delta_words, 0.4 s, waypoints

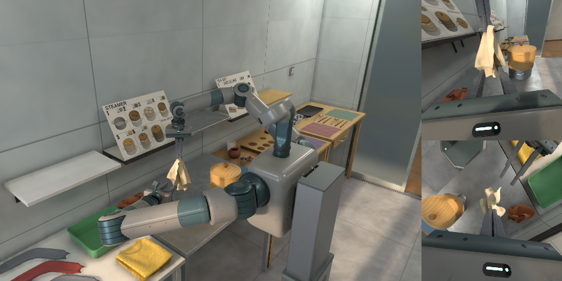R -155 773 1544, 0 100 0, -100 0 -9, 2. L -191 884 1434, 30 18 94, 95 0 -31, 40. Base. Camera 1126, 1 40 92, 100 -1 0

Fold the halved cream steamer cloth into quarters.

R right 0 tipaway 0 close 2 L right 8 down 6 away 28 ccw 1 B500500500
